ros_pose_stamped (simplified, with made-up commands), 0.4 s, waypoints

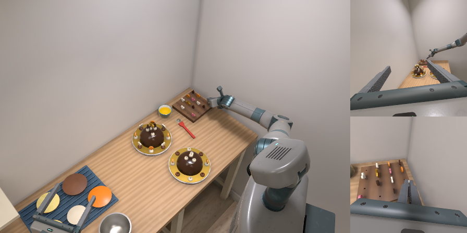R 452 -902 956, 54 -55 -64, -71 -70 0, 5. L 684 133 1337, 11 -99 -7, -99 -10 -8, 128. Base. Camera 207 482 2342, 21 -63 -75, -93 -37 5
right_pose: {position: {x: 0.4522, y: -0.9020, z: 0.9563}, orientation: {x: 0.835, y: -0.351, z: 0.390, w: 0.164}}
right_gripper: {position: 0.0054}
left_pose: {position: {x: 0.6842, y: 0.1328, z: 1.3366}, orientation: {x: 0.524, y: -0.511, z: 0.524, w: 0.435}}
left_gripper: {position: 0.1280}
base: {forward: 0.0000, left: 0.0000, turn_left: 0.000}

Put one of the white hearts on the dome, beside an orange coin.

right_pose: {position: {x: 0.4366, y: -0.8252, z: 0.9985}, orientation: {x: 0.834, y: -0.356, z: 0.387, w: 0.165}}
right_gripper: {position: 0.0058}
left_pose: {position: {x: 0.6841, y: 0.1338, z: 1.3367}, orientation: {x: 0.524, y: -0.511, z: 0.525, w: 0.435}}
base: {forward: -0.0001, left: -0.0004, turn_left: 0.000}
